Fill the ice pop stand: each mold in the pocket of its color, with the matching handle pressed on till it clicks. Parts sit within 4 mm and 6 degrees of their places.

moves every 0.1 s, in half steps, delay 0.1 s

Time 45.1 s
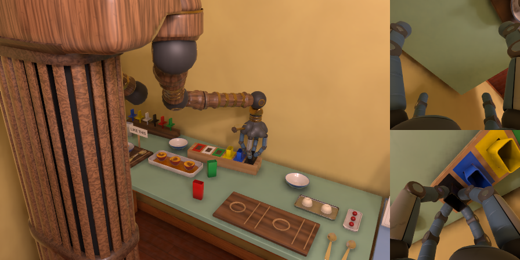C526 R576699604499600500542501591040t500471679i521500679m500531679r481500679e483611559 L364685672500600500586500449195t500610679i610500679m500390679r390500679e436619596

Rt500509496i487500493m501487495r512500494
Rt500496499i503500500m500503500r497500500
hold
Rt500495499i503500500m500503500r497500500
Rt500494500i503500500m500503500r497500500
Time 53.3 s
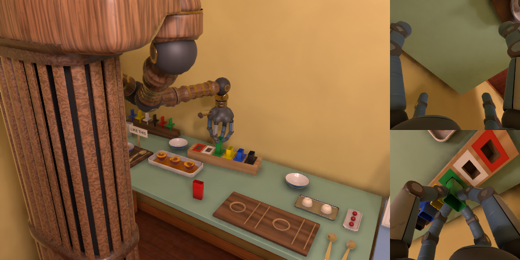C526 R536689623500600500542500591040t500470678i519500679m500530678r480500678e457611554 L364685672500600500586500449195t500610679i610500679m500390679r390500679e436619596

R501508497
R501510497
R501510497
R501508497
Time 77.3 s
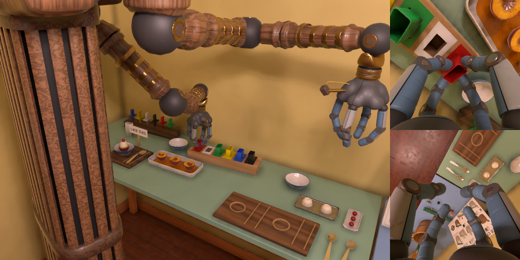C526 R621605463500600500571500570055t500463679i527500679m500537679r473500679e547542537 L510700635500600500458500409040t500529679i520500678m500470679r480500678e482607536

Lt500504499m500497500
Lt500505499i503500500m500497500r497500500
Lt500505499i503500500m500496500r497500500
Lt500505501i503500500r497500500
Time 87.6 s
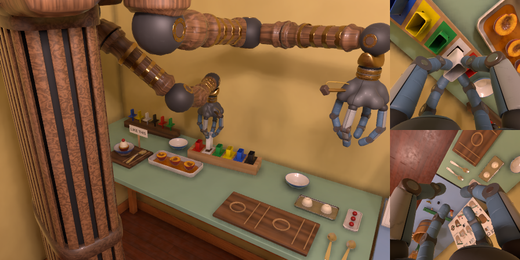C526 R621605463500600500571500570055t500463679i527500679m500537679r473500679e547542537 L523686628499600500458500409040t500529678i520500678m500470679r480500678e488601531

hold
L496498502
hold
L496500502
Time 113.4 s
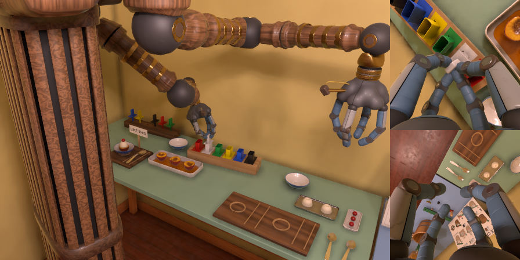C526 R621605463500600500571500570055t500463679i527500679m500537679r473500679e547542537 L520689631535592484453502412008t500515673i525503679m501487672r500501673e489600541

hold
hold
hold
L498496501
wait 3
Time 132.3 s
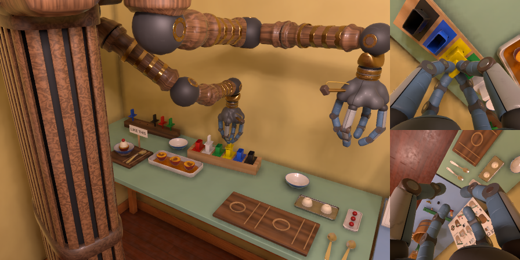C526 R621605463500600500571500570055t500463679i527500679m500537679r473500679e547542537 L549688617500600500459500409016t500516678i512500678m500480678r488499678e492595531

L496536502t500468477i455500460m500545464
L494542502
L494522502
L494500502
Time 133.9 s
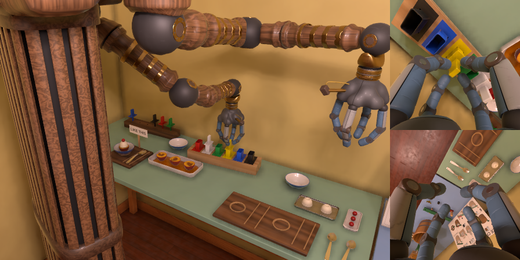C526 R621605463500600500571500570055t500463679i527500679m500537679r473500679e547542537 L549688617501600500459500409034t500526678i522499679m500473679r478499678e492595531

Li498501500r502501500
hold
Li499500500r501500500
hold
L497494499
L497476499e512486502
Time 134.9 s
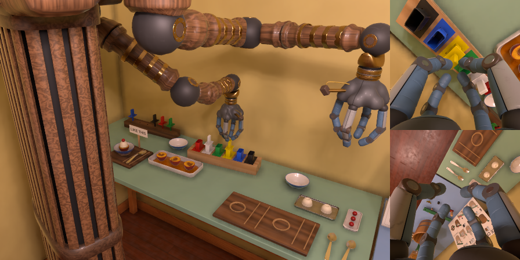C526 R621605463500600500571500570055t500463679i527500679m500537679r473500679e547542537 L544680618501600500459501409031t500525679i520500679m500475679r480500679e492594527

L405480537500502500500e486518504
L400488541e487520510
L404490544501502502500e486520519
L403492549e485520528
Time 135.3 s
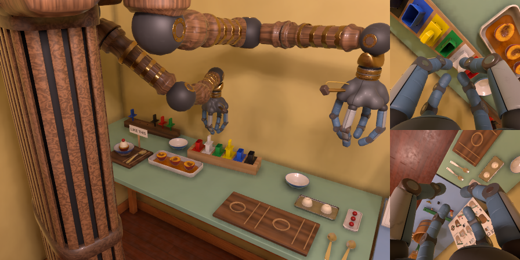C526 R621605463500600500571500570055t500463679i527500679m500537679r473500679e547542537 L524676626502600501457501410031t500525679i520500679m500475679r480500679e488599527

L407494552502500499500e486520534
L406496556502500499500e487520542
L410496559502502499500e488518550
L414498564e490516558
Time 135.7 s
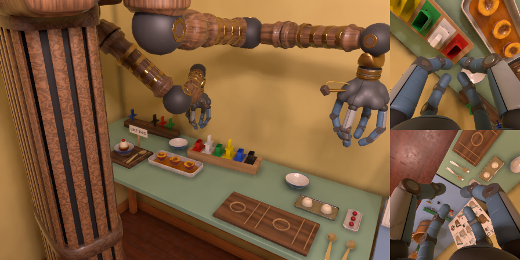C526 R621605463500600500571500570055t500463679i527500679m500537679r473500679e547542537 L504674638502600502457503410031t500525679i520500679m500475679r480500679e485604535

L417500567501502502500e490514565
L419500570503502501500e488510570
L422502573e487508573
L426502576502502499500e486504577
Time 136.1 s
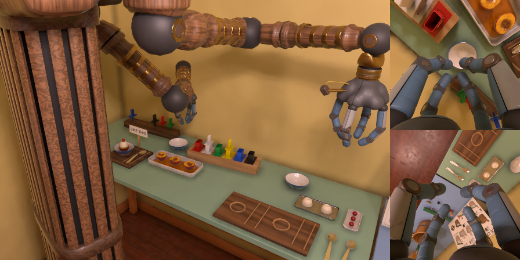C526 R621605464500600500571500570055t500463679i527500679m500537679r473500679e547542537 L485675654502600503455503411031t500525679i520500679m500475679r480500679e482607550

L431504578e484500582
L434504581e482496583
L437508582504502498500e481494586
L440510585e480490586
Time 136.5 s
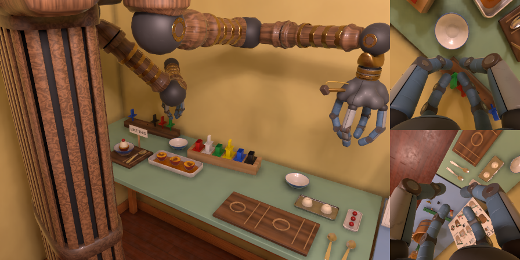C526 R621605464500600500571500570055t500463679i527500679m500537679r473500679e547542537 L470676672502600502454503411031t500525679i520500679m500475679r480500679e478606569

L445510588e476486588
L452512583504500498500e472482585
L458514576504502498500e471482577
L468516563e473484565
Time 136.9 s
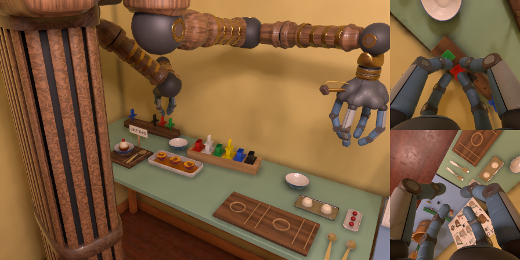C526 R620605464500600500571500570055t500463679i527500679m500537679r473500679e547542537 L459679691503600503453504412031t500525679i520500679m500475679r480500679e472602588

L478518550504500500500e478488550
L487518531
L495516515
L500510504
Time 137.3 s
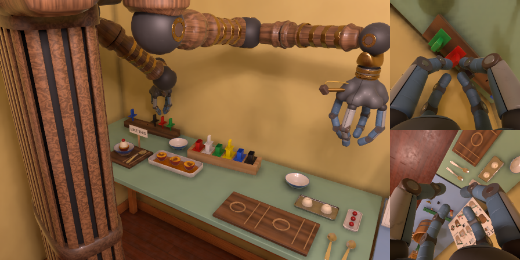C526 R620605464500600500571500570055t500463679i527500679m500537679r473500679e547542537 L454684701503600504453505412031t500525679i520500679m500475679r480500679e468601596

L499502498502500499500
hold
hold
hold
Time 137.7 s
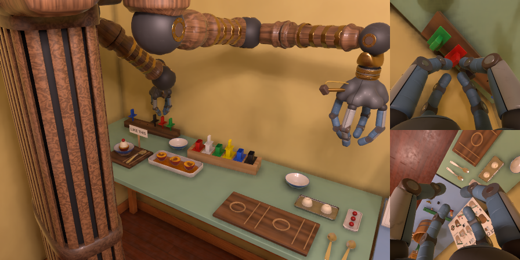C526 R620605464500600500571500570055t500463679i527500679m500537679r473500679e547542537 L454685702503600505453506412031t500525679i520500679m500475679r480500679e468601596

hold
L500498496
L502498495
hold
hold
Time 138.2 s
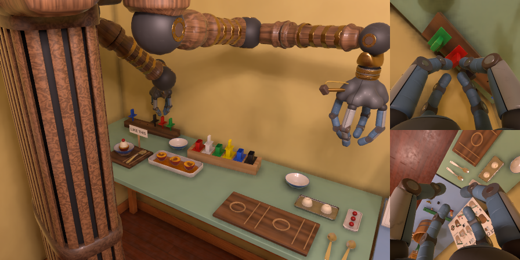C526 R620605464500600500571500570055t500463679i527500679m500537679r473500679e547542537 L454685701503600505453506412031t500525679i520500679m500475679r480500679e468601595

hold
L499518498
L499538498
L497536497
L498522496
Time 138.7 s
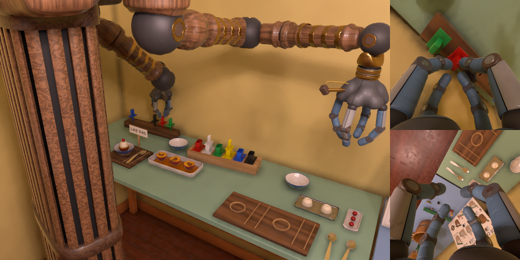C526 R620605464500600500571500570055t500463679i527500679m500537679r473500679e547542537 L454690701503600505453506412031t500525679i520500679m500475679r480500679e466603596

L499510498
hold
hold
hold
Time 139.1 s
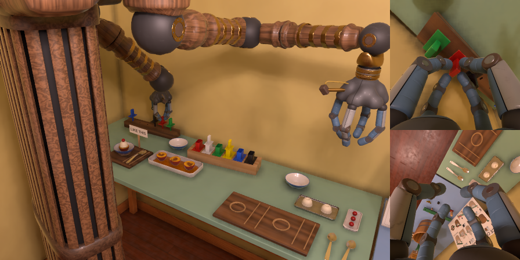C526 R620605464500600500571500570055t500463679i527500679m500537679r473500679e547542537 L454693701503600505453506412031t500525679i520500679m500475679r480500679e465603596

Lt500495500i495500500m500506500r505500500
hold
Lt500495500i494500500m500506500r506500500
Lt500495500i494500499m500506499r506500499
Lt500500499i494500500m500501499r506500500
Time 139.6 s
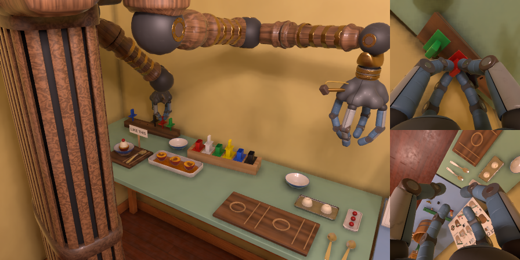C526 R620605464500600500571500570055t500463679i527500679m500537679r473500679e547542537 L454693701503600505453506412021t500520679i515500680m500479680r485500679e465603596

Lt500493496i490500494m500511494r509500494
Lt500480488i472500480m501530481r527500480
Lt500469479i458500463m501544466r542500464
L498494496t500467476i454500459m501547461r545500460
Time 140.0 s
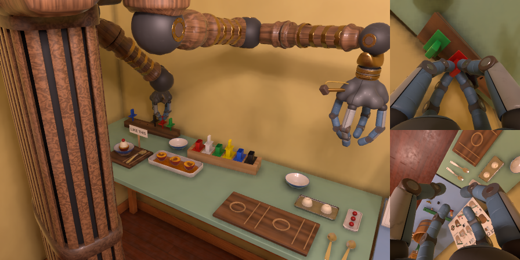C526 R620605464500600500571500570055t500463679i527500679m500537679r473500679e547542537 L454693701503600505453506412017t500519678i513500679m499481679r488500678e465603596

L498478496
L499460498i455500460
L499448498e517482504
L500442496e520480502
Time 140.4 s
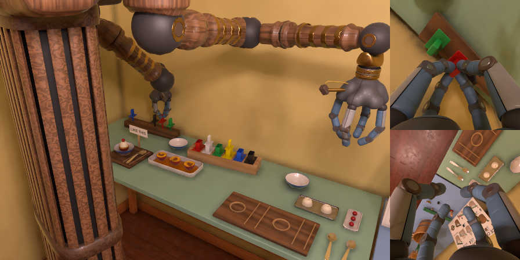C526 R620605464500600500571500570055t500463679i527500679m500537679r473500679e547542537 L454687701503600505453506412017t500518678i512500678m499482679r488500678e467602595

L504430494e522482500
L508420488e526480496
L520410475e534480484
L531408459e540482471
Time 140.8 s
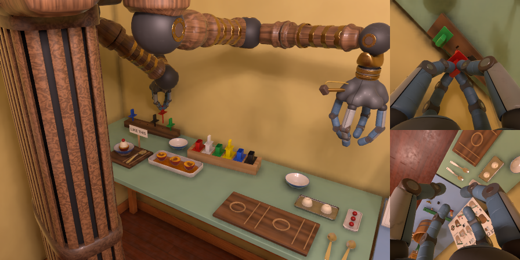C526 R620605464500600500571500570055t500463679i527500679m500537679r473500679e547542537 L456671700504600506453507412017t500518678i512500678m499482679r488500678e474598592

L542418444e541486457
L551430435498498501500e541488448
L559442428e538492441
L563454422498498501500e535496433
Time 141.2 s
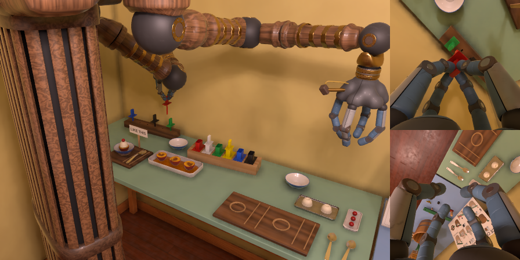C526 R620605464500600500571500570055t500463679i527500679m500537679r473500679e547542537 L466654687503600506453507412017t500518678i512500678m499482679r488500678e483596579

L564468419498498501500e531498429
L567478416498498501500e526498427
L569486415498498501500e522500424
L568494413497498499500e516502424
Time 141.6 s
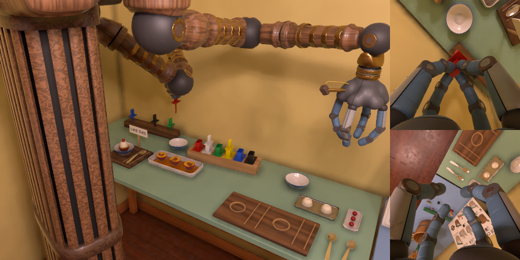C526 R621605464500600500571500570055t500463679i527500679m500537679r473500679e547542537 L481647669503600506455507411016t500518678i512500678m499482679r488500678e489597561

L567506416497498499500e512502424
L568514418498498501500e507502423
L566526419498496501500e500504426
L561536423e495506431
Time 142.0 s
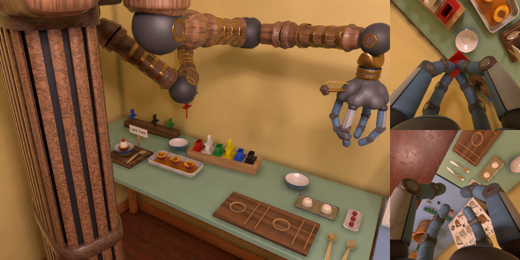C526 R621605463500600500571500570055t500463679i527500679m500537679r473500679e547542537 L496649651503600506456507410016t500518678i512500678m499482679r488500678e490599542

L552548433e492508443
L542554446
L528556463
L514552477499498498500
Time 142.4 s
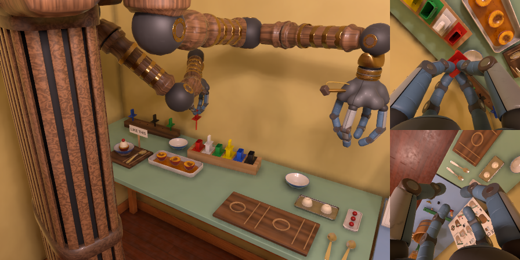C526 R621605463500600500571500570055t500463679i527500679m500537679r473500679e547542537 L508660637503600506457506410016t500518678i512500678m499482679r488500678e486602530

L506540489
L501528497
L497514499
hold
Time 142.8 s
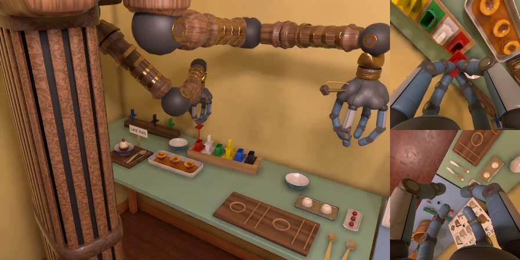C526 R621605463500600500571500570055t500463679i527500679m500537679r473500679e547542537 L510669635503600505458506409016t500518678i512500678m499482679r488500678e484604529

hold
hold
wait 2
L496498502
L494498502t500469478i455501459
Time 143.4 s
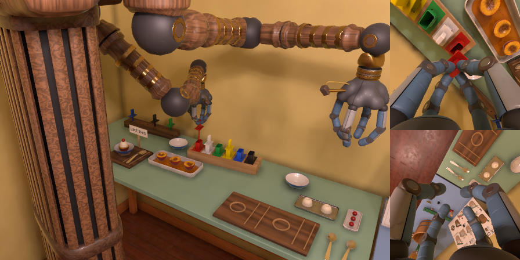C526 R621605463500600500571500570055t500463679i527500679m500537679r473500679e547542537 L510669635503600505458506409016t500518678i512500678m499482679r488500678e484604529

hold
L496500502
hold
hold
L498520501498502501500
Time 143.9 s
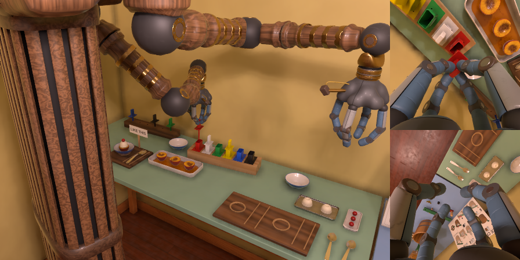C526 R621605463500600500571500570055t500463679i527500679m500537679r473500679e547542537 L509669635503600505458506409017t500518678i512500678m499482679r488500678e484604529

L498544501
L496562502497500499500e493510514
L496570500e490510513
L496558500e489512511
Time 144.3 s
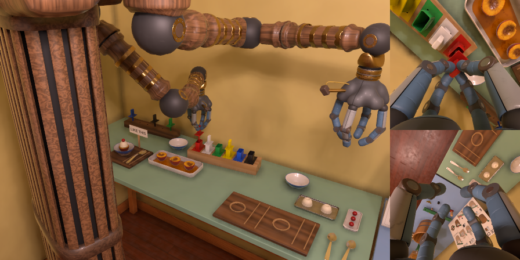C526 R621605463500600500571500570055t500463679i527500679m500537679r473500679e547542537 L510682635503600503458504410017t500518678i512500678m499482679r488500678e482606531

L497540499
L497532499
L497532499
L496536500t500468477i455500460
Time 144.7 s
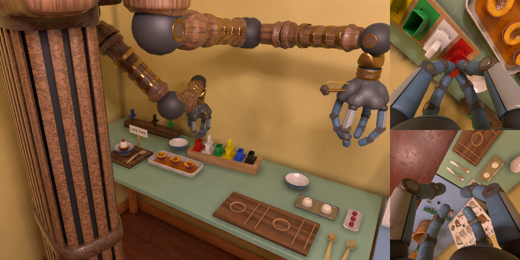C526 R621605463500600500571500570055t500463679i527500679m500537679r473500679e547542537 L510688635503600504458505410016t500518678i512500678m499482678r488500678e480608532

L496542502
L496522502
L496500502
L496496502
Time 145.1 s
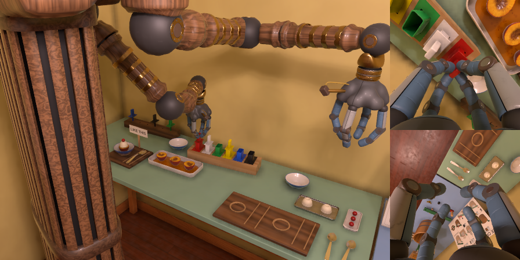C526 R621605463500600500571500570055t500463679i527500679m500537679r473500679e547543537 L510688635503600504458505410016t500518677i512499678m499482678r488500678e480609532

hold
hold
hold
hold
